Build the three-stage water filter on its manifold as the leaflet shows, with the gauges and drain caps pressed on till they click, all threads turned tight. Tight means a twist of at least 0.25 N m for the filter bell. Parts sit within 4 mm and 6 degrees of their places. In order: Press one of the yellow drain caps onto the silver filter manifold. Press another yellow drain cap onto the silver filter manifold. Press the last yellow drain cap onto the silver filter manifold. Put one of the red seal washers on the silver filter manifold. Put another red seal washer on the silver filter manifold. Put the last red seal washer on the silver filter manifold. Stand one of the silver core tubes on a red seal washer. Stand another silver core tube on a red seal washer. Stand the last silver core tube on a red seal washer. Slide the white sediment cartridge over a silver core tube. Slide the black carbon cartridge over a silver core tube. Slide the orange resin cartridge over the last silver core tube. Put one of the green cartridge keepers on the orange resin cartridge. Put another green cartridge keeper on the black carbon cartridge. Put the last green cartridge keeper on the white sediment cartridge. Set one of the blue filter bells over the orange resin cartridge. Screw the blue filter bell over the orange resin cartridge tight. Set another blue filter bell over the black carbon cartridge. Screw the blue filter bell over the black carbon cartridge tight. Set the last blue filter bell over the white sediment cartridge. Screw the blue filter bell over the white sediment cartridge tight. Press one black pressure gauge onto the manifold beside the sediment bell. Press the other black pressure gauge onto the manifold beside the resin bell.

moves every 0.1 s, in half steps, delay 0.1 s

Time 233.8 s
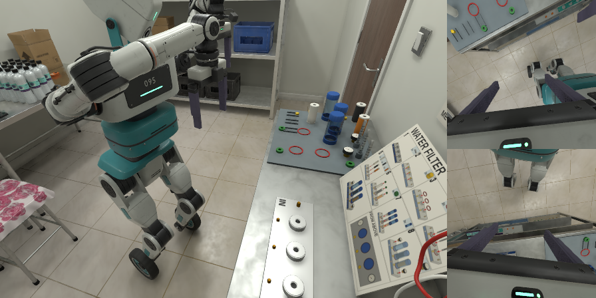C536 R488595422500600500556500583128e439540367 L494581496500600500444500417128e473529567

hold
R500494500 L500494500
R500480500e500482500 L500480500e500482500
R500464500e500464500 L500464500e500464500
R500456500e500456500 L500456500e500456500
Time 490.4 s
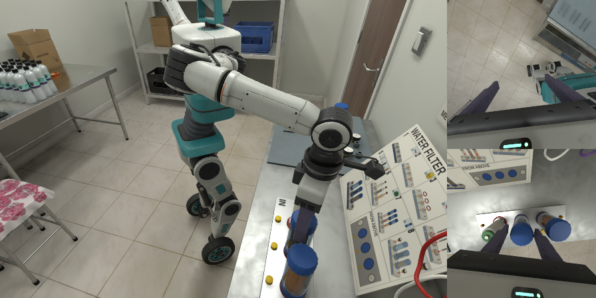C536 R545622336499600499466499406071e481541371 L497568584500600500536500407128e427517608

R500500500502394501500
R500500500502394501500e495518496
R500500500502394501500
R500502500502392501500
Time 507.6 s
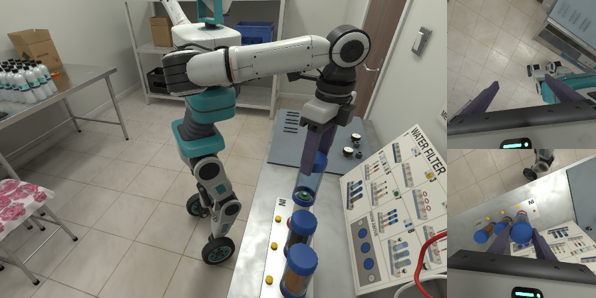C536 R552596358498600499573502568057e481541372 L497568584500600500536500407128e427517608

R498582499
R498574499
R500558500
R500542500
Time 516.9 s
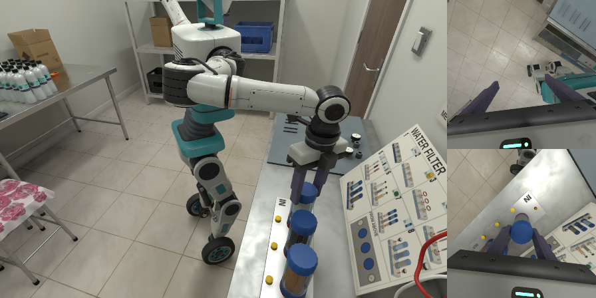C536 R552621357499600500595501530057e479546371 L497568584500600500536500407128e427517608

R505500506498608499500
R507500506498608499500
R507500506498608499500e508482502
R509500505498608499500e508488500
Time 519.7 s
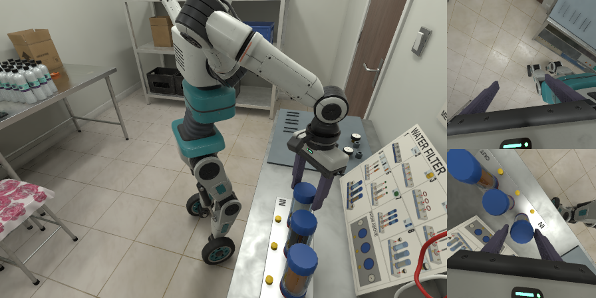C536 R552622358499600500458500591071e491518380 L497568584500600500536500407128e427517608

R500500500502418501500
R500500500502398501500
R499500498500394500500
R500502500502396501500e483530487
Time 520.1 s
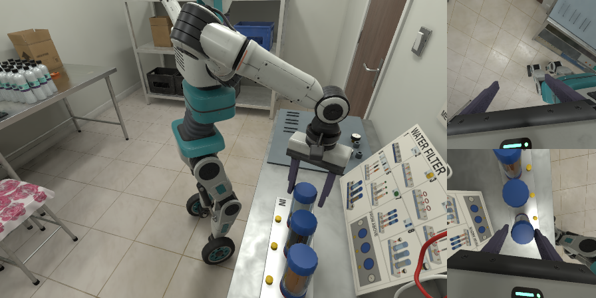C536 R552622358499600499408499540071e487524377 L497568584500600500536500407128e427517608

R500502500502396501500
R500500500500394500500
R500500500499394502500e488526490
R500500500501396502500
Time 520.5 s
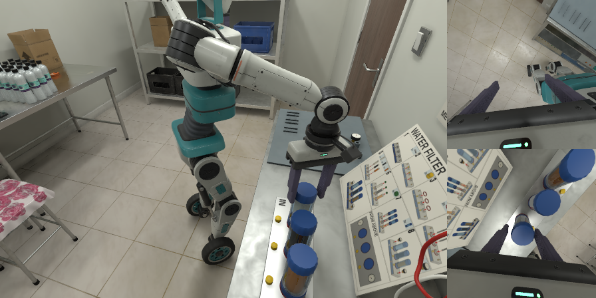C536 R552622358499600499404499472071e484528375 L497568584500600500536500407128e427516608

R500500500502396501500
R500500500502394501500e489524495
R500500500502394501500
R500500500502396501500
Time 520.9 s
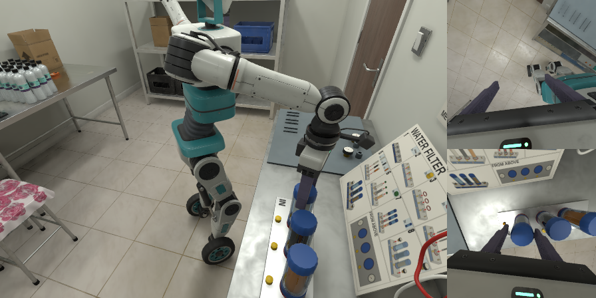C536 R552622358499600500454499411071e482534373 L497568584500600500536500407128e427517608

R500500500502396501500e493522494
R499500502502394501500
R500500500500394500500
R500500500500396500500e495516496
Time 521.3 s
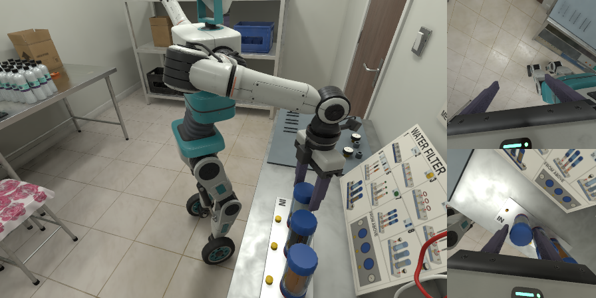C536 R552622358499600500531500405071e481539372 L497568584500600500536500407128e427517608

R500500500502396501500
R500500500501394502500e500522494
R500500500501394502500
R500500500502396501500
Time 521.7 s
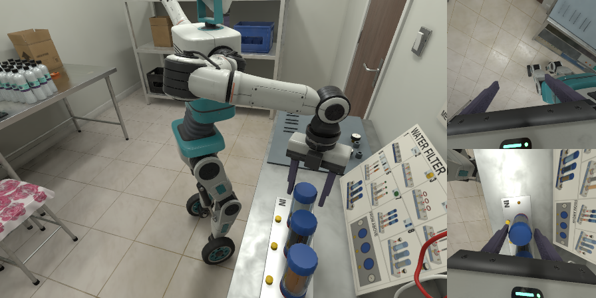C536 R552622358499600499590501456071e480543371 L497568584500600500536500407128e427517608

R500500500502396501500
R498500499500394500500e494516498
R500500500500394500500
R500500500501396502500
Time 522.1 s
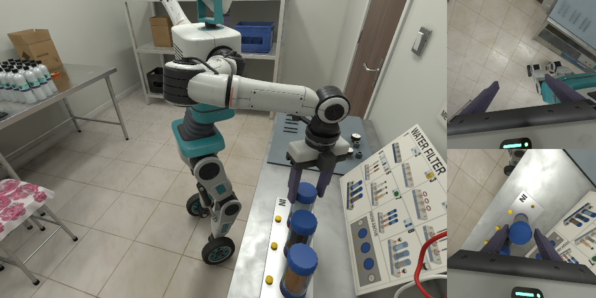C536 R552622358499600499594501534071e479546371 L497568584500600500536500407128e427517608

R500500500501402502460e503510497
R500500500500438500460
R500502500500476500460
R500500500500496500460
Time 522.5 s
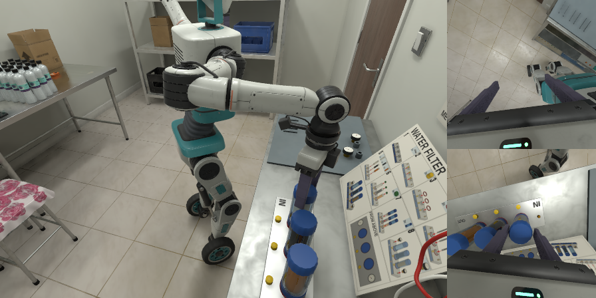C536 R552622358499600499560502580058e479548370 L497568584500600500536500407128e427517608

R503500503500500500490
R503500503500500500490
R503500503500500500490
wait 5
R503500503500546500500
R503500503500590500500e502492501
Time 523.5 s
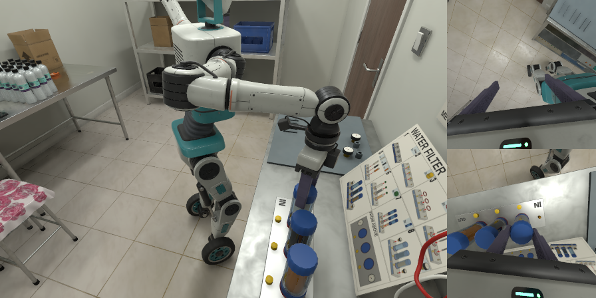C536 R552622358499600499559501580057e479548370 L497568584500600500536500407128e427517608

R503500503498606499500
R505500504498608499500
R505500504498608499500e504490501
R505500504498608499500
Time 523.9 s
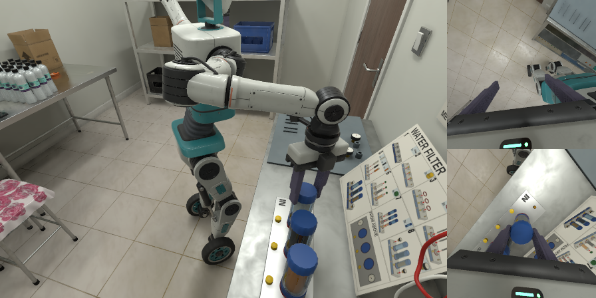C536 R552622357498600500598502521057e479545371 L497568584500600500536500407128e427517608

R507500504498608499500
R507500504498608499500e506484502
R507500504498608499500e504488501
R509500505499608498500e506486502
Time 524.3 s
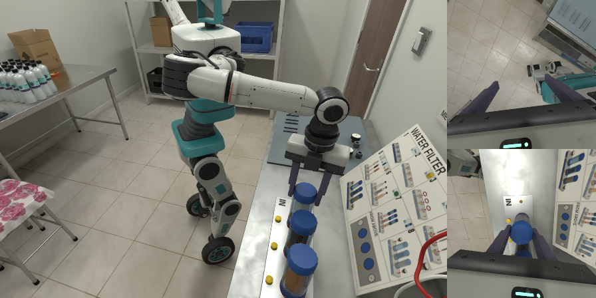C536 R551622358498600500583501444057e480542371 L496568584500600500536500407128e427517608

R510500503497608497500e510482503
R510500503497608497500e507482504
R510500501497608497500e507482504
R510500501497606497500e507480504
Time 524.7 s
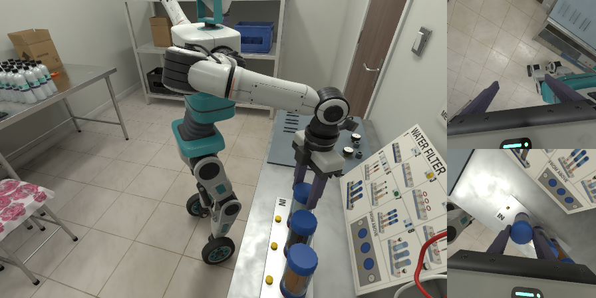C536 R551622358498600501517501401057e481539372 L496568584500600500536500407128e427517608

R511500499494606498500e509478505
R511500499494608498500e511478505
R511500499494608498500e510474507
R509500498494608500500e513474506
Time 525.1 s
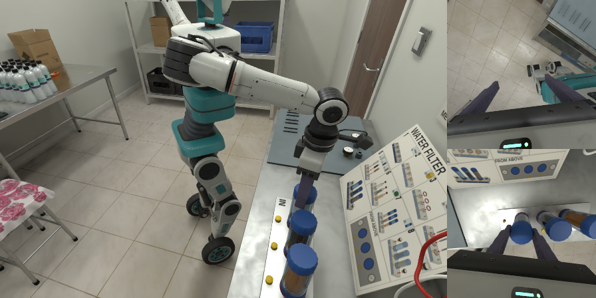C536 R551622358498600502441500419057e482535373 L496568584500600500536500407128e427517608

R509500497494608500500e515474507
R509500497493608502500e519472508
R507500496495608503500
R507500496495608503500
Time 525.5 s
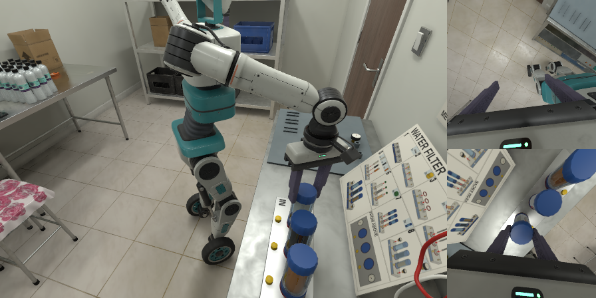C536 R551622358500600501400500496057e484528376 L496568584500600500536500407128e427517608

R507500498495608503500
R505500497497608503500e524470509
R505500497498608501500
R505500497498602501514
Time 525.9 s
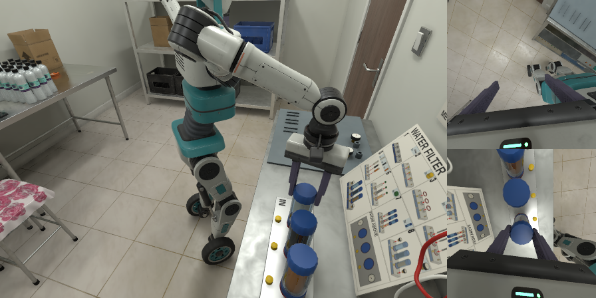C536 R552622358499600500428499569057e488522378 L497568584500600500536500407128e427517608

R504500499498564501500e517484505
R504500499
hold
R500500500499494502500
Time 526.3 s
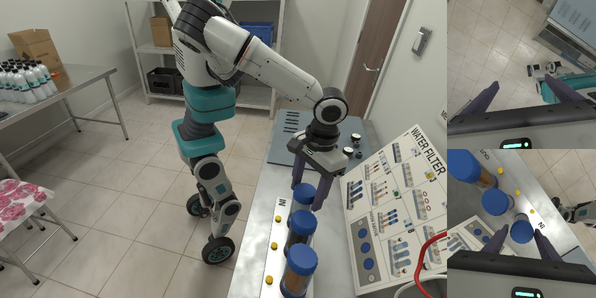C536 R552622358499600500458500591071e490520379 L497568584500600500536500407128e427516608

R500500500500458500500
R500500500502418501500
R498500499502398501500
R500500500500394500500e483532489
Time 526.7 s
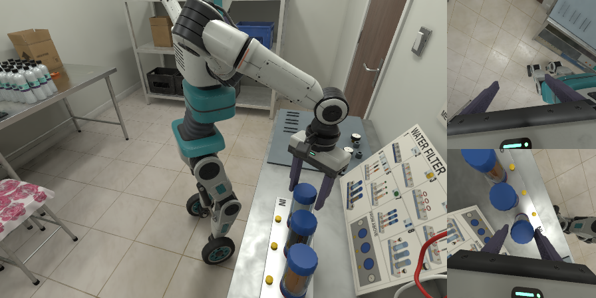C536 R552622358499600500432499573071e488522378 L497568584500600500536500407128e427516608

R500500500500396500500
R500500500502396501500
R500500500501394502500e489526488
R500500500499394502500
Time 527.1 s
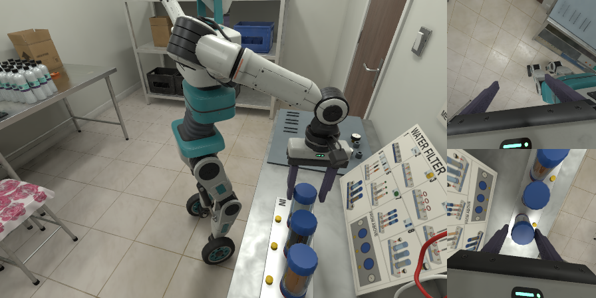C536 R552622358499600500400499492071e484530375 L497568584500600500536500407128e427517608

R500500500500396500500
R500502500502396501500e490526493
R500500500502396501500
R500500500502396501500
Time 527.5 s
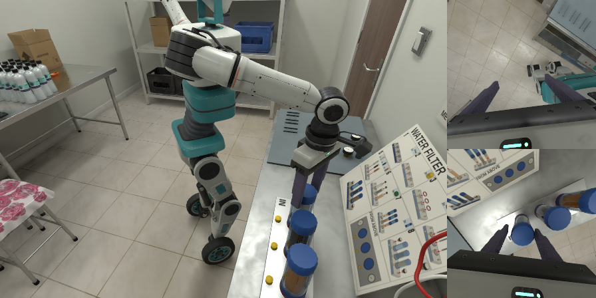C536 R552622358499600499429498430071e483534373 L497568584500600500536500407128e427517608

R500500500502394501500e493520494
R500500500502394501500
R500500500502396501500
R500500500500396500500e495520496
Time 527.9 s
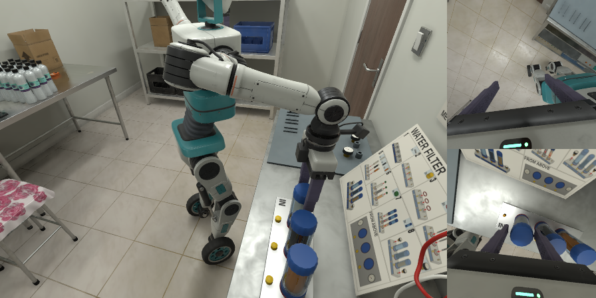C536 R552622358499600500511500401071e481539372 L497568584500600500536500407128e427516608

R500500500500396500500
R500500500501396502500
R500500500501394502500e499516496
R500500500502394501500
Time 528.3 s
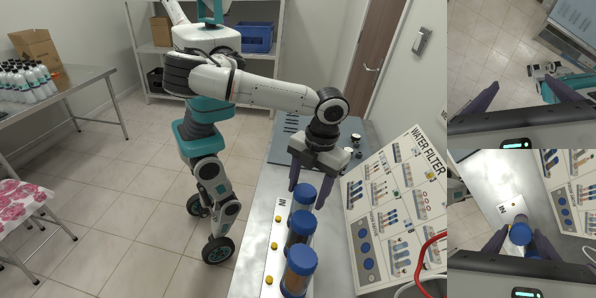C536 R552622358498600499572501430071e480541372 L497568584500600500536500407128e427517608

R498500499502396501500
R498500499502402501460e497516497
R500500500500438500460
R502502501500478500460
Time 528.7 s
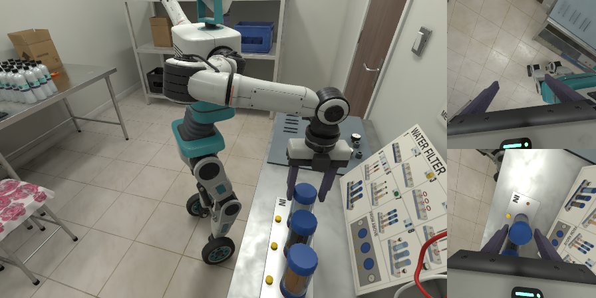C536 R552622358499600500600501501071e480545371 L497568584500600500536500407128e427517608

R500500500499496502500
hold
R506498500501500498460
R506498500501500498490
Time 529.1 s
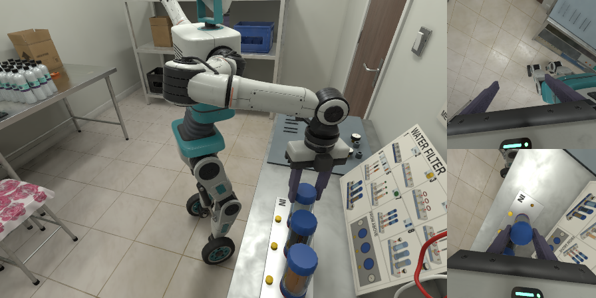C536 R551623358498600500599502511058e479545371 L496568584500600500536500407128e427517608

R506500500500500500490
R506500500500500500490
hold
hold
R506500500498546499500
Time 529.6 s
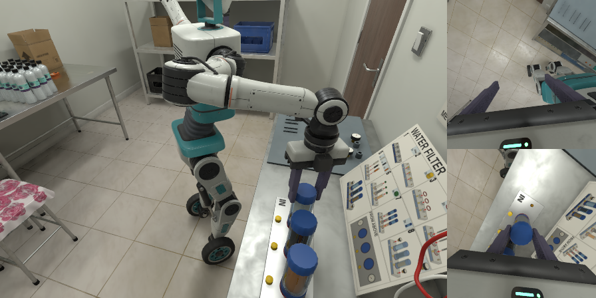C536 R551623358498600500599502511057e479545371 L497568584500600500536500407128e427517608

R506500500498592499500e506492500
R506500500498608499500
R506500500498608499500
R506500500498610499500e506484502
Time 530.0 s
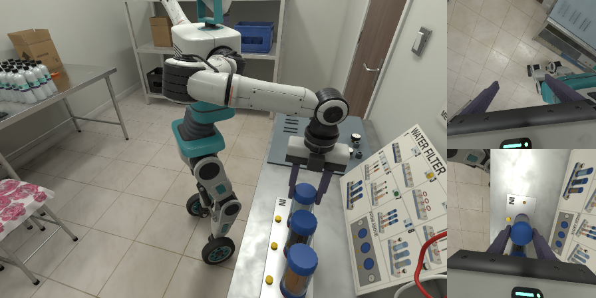C536 R551623358498600500591502459057e480544371 L497568584500600500536500407128e427517608

R506500500496610499500
R506500500496610499500
R506500500497610497500e505484504
R506500500497610497500
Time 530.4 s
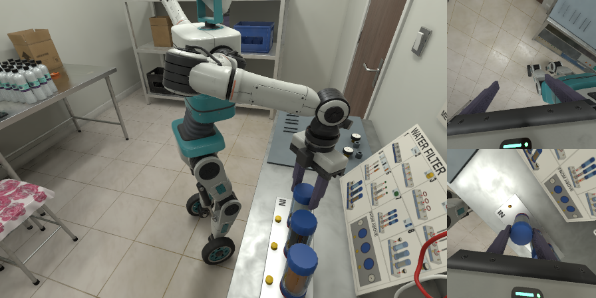C536 R551623358498600500532501405057e481539372 L497568584500600500536500407128e427516608

R506500500496610499500
R506500500494610498500e507480506
R506500500494610498500
R506500500494610500500
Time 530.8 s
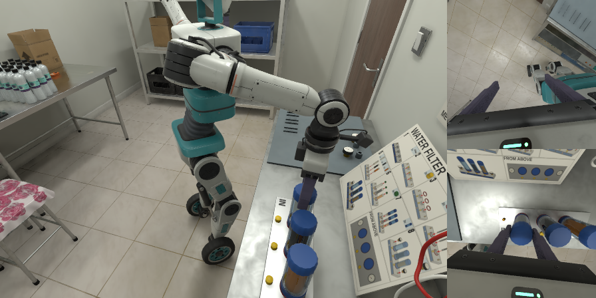C536 R551623358499600501444500417057e482535373 L497568584500600500536500407128e427517608

R506500500494610500500e513474506
R506500500496610501500
R506500500495606503500
R506500500495586503500e517476507
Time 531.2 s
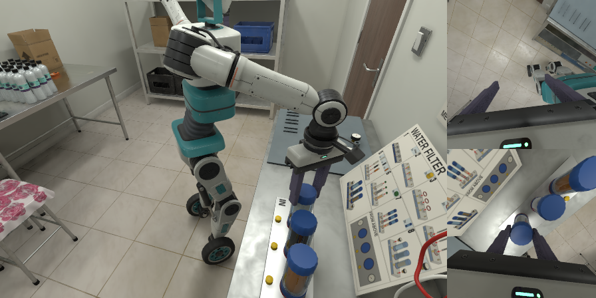C536 R551623358500600501403500475057e483531374 L496568584500600500536500407128e427516608

R506500500497566503500
R506498502498556501500
R506498502498550501500
R508498502498532501500
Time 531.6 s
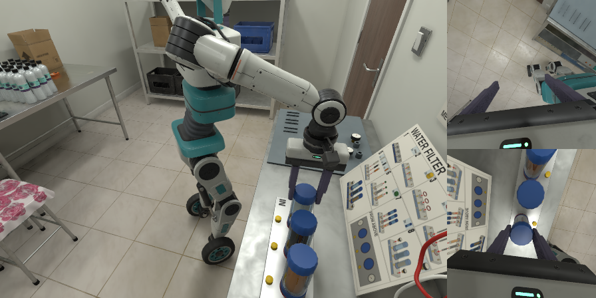C536 R551623358499600500404499528057e485527376 L496568584500600500536500407128e427517608

R508498502499516502500
hold
hold
R506498500500510500514
hold
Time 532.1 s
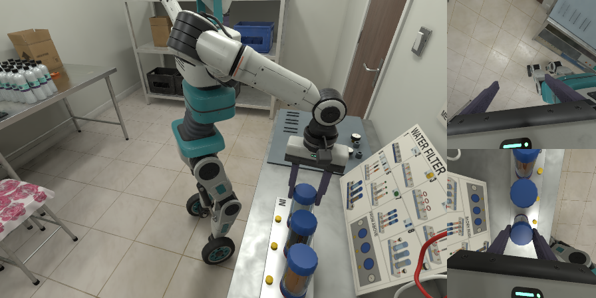C536 R551623358499600499408499539057e486526376 L497568584500600500536500407128e427517608

hold
hold
hold
hold
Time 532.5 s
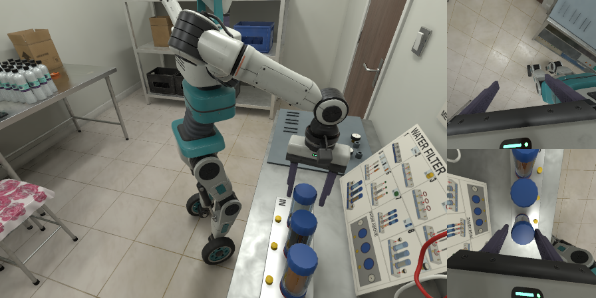C536 R552623358499600499409499541071e486525376 L497568584500600500536500407128e427517608

R500488500e496502499
R501466502e491498503
R505440506500500500500
R509418511
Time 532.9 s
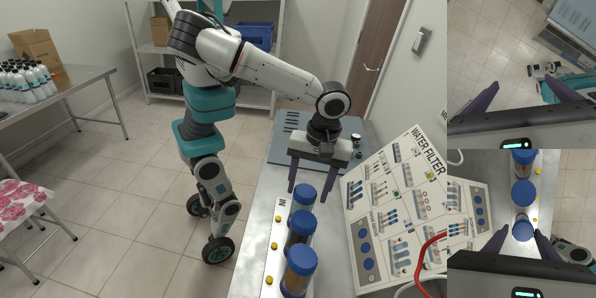C536 R553616358499600499409499542071e485524378 L497568584500600500536500407128e427517608

R524428530502494501500
R549464559502486501500
R567498576500478500487
R570516581500474500500e560512480
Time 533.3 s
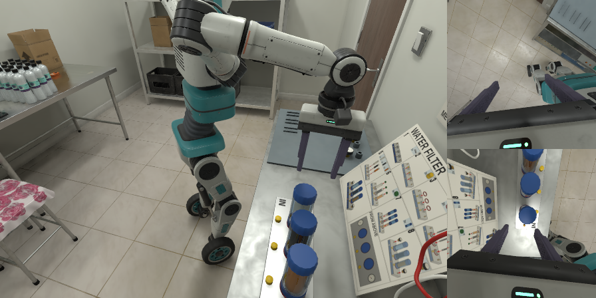C536 R560606367499600499406499535071e487521379 L497568584500600500536500407128e427517608

R568524581502474501500e568522476
R568528581502472501500
R568532581502470499500
R568534581501470498500
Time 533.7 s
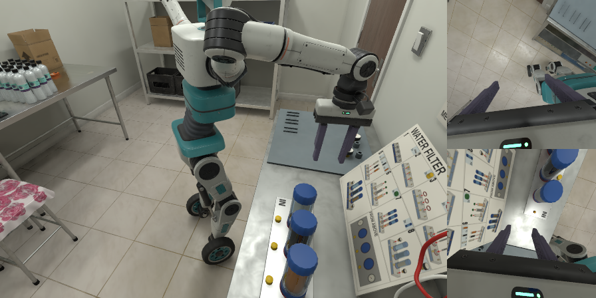C536 R575611385498600499401498515058e503524374 L497568584500600500536500407128e427516608

R566534578501470498500
R566536578502470499500
R562534573502470499500e583586489
R554530564500474500500e573598493
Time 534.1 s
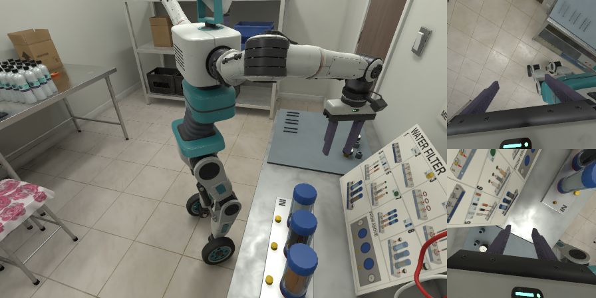C536 R590619403498600500400498492058e522535372 L497568584500600500536500407128e427517608

R548526556501478498500e570620502
R543526551501480498500
R544526549501482498500e565652534
R541526550500482500500e560614545
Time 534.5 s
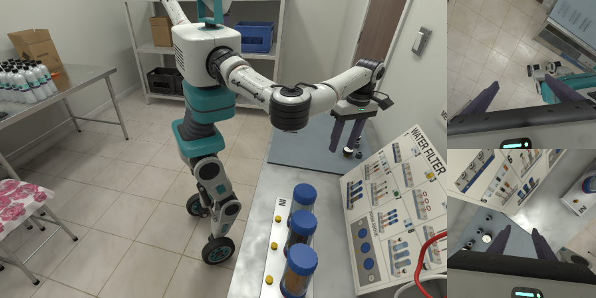C536 R600625415498600500403498475058e537563372 L497568584500600500536500407128e427517608

R545526557500480500500e560574551
R555532569500476500500e566548559
R563538575501474498500e568528564
R566542578501476498500e563524569
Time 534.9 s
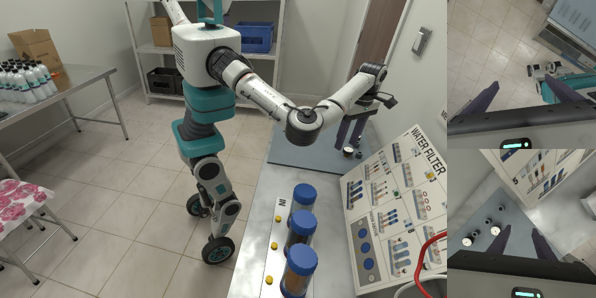C536 R613632430498600500410498457058e555583387 L497568584500600500536500407128e427517608

R561542575501480498500
R555542567501484498500
R542542548501490498500
R520540523
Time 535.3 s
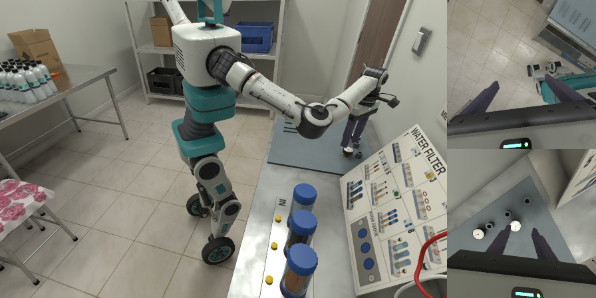C536 R623640444497600499415497447058e564587400 L497568584500600500536500407128e427516608

R505532504
R501516498501500498500
hold
hold
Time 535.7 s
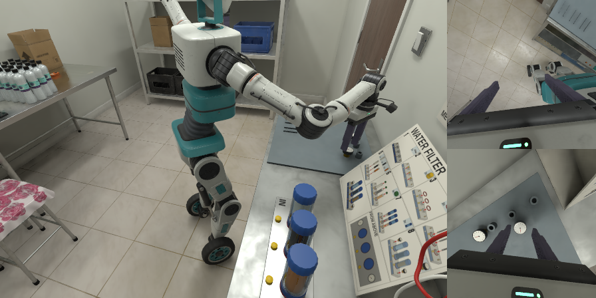C536 R625645445498600499416498446058e565590403 L497568584500600500536500407128e427516608

R498502499
R500508500
R504522501
R506530502
R502530501
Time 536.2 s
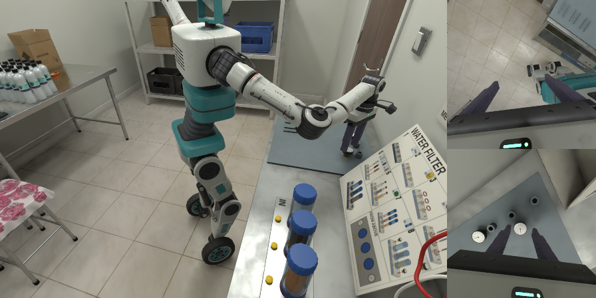C536 R625648445498600500416498446058e565591403 L497568584500600500536500407128e427516608

R500520500
R500510500
hold
hold
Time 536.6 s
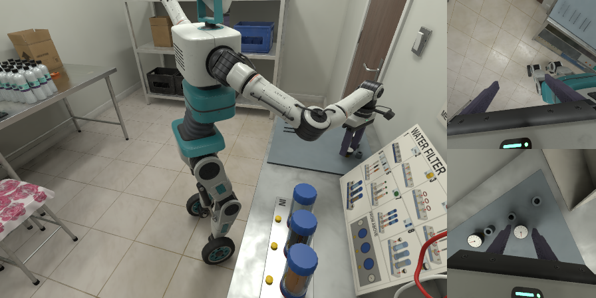C536 R626652445498600500416498446058e565592404 L497568584500600500536500407128e427516608

R500500500500500500460
R500500500500500500460
R500500500500500500460
hold
R500500500500500500460
R500500500500500500490
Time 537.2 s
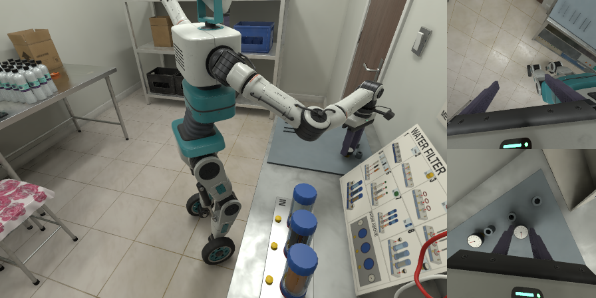C536 R626652445498600500416498446039e565592404 L497568584500600500536500407128e427516608

R498492499500500500490
R497476497500500500490
R486464483
R463462462500502500500
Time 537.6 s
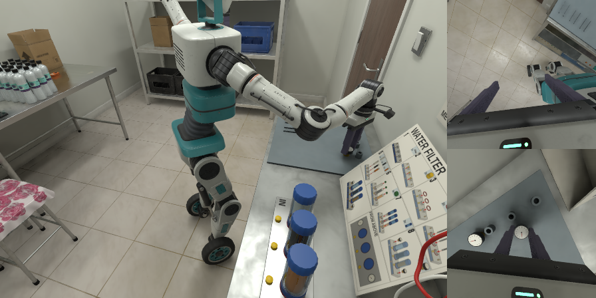C536 R625649445498600500416498446038e564590401 L497568584500600500536500407128e427516608

R444466444500506500500
R434470434500508500500
R431476431499510502500
R429480431501510502500
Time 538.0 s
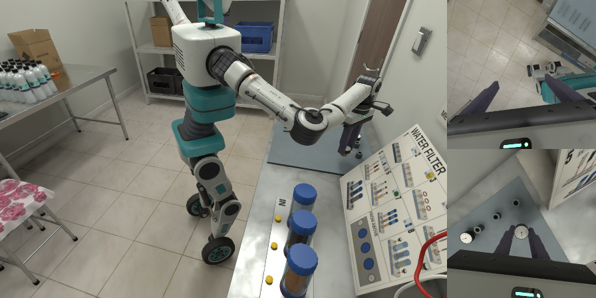C536 R615642434500600499414499449038e556585389 L497568584500600500536500407128e427516608

R429482429501510502500
R429482429499512502500
R429482429499512502500
R428484428499510502500
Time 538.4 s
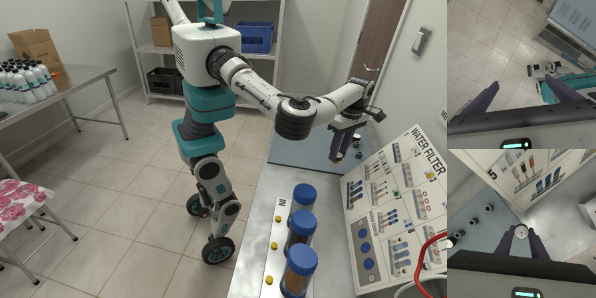C536 R597638417499600499409499457038e536560371 L497568584500600500536500407128e427516608

R428484428502512501500e421368491
R429484429502512501500
R430484427500512500500
R430486427499510502500
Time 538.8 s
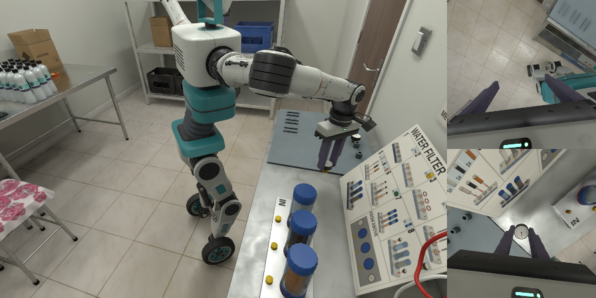C536 R582635401499600500406499465038e518534371 L497568584500600500536500407128e427517608

R429488429499510502500
R429488429499510502500
R431490431499508502500
R439494438499508502500
